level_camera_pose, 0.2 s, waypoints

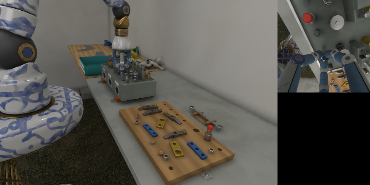R -71 234 792, 1 100 1, 92 0 -40, 6, tips 0 -11 146, 10 5 146, -10 6 147. Base. Camera 354, 2 41 91, 100 -4 0
R482558448501600501592500460006t500500500i500500500m500500500 B500500500

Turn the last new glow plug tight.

R482558448501600501591500459016t500521487i475487481m525483480
